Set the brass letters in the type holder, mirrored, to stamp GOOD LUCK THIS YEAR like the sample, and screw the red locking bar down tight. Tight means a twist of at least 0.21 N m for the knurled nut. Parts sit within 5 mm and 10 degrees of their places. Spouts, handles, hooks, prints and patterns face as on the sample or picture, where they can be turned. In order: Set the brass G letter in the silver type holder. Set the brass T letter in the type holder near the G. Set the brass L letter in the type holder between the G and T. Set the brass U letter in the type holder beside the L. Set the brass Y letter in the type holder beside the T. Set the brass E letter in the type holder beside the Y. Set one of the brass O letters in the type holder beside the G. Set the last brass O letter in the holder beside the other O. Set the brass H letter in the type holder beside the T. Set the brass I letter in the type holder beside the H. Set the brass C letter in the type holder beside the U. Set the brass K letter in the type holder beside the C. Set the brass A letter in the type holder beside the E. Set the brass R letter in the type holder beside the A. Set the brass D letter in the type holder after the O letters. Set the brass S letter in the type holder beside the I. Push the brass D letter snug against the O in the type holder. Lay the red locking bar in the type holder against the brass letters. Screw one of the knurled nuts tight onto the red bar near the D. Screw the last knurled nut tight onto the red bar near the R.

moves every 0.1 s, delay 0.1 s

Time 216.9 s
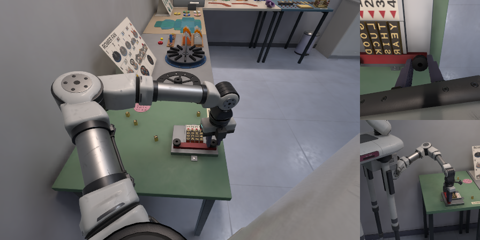C546 R533636345500600501600500497029e448561320

R500501499499556499500
R500501499499556499500
R500501499499556499500
R500501499499556499500
R500501499499556499500
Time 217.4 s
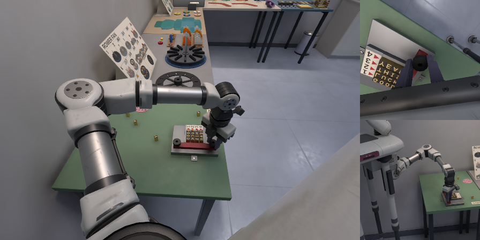C546 R533636345500600501547501412029e447566321

R499501499499556499500
R499501499498556500500
R499501499498556500500
R499501500499556500500
R499501500499556500500
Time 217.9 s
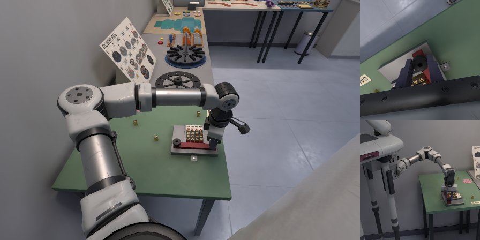C546 R533636345500600501447501415029e446570321

R500501500499555500500
R500501500499555500500e499510501
R500501500499556500500
R500501500499556500500
R500501500499556500500
